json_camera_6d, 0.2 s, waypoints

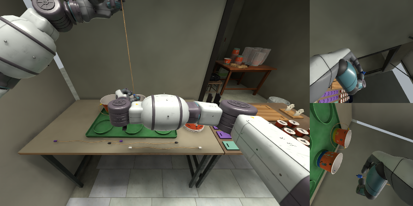R -124 -52 625, 49 -27 83, -84 -40 37, 10, tips 24 37 133, 26 80 135, 8 54 93. L -122 -403 384, 94 -7 -34, -28 44 -85, 0, tips 25 -44 133, 28 -69 136, 9 -56 79. Base. Head 0 35. Camera 1412, 0 -82 -57
{"right": {"position": [-0.124, -0.052, 0.625], "rotation": [-0.230, 0.875, 0.426, -0.840, -0.400, 0.367], "gripper": 0.010, "thumb": [0.024, 0.037, 0.133], "index": [0.026, 0.080, 0.135], "middle": [0.008, 0.054, 0.093]}, "left": {"position": [-0.122, -0.403, 0.384], "rotation": [-0.209, -0.894, -0.397, -0.280, 0.444, -0.851], "gripper": 0.000, "thumb": [0.025, -0.044, 0.133], "index": [0.028, -0.069, 0.136], "middle": [0.009, -0.056, 0.079]}, "base": [0.000, 0.000, 0.000], "head": [0.002, 0.610]}

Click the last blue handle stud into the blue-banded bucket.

{"right": {"position": [-0.123, -0.056, 0.634], "rotation": [-0.230, 0.875, 0.425, -0.841, -0.399, 0.365], "gripper": 0.010, "thumb": [0.024, 0.036, 0.133], "index": [0.026, 0.080, 0.136], "middle": [0.008, 0.055, 0.092]}, "left": {"position": [-0.122, -0.403, 0.383], "rotation": [-0.209, -0.893, -0.397, -0.281, 0.444, -0.851], "gripper": 0.000, "thumb": [0.026, -0.049, 0.131], "index": [0.028, -0.064, 0.134], "middle": [0.009, -0.056, 0.079]}, "base": [0.000, 0.000, 0.000], "head": [0.001, 0.610]}
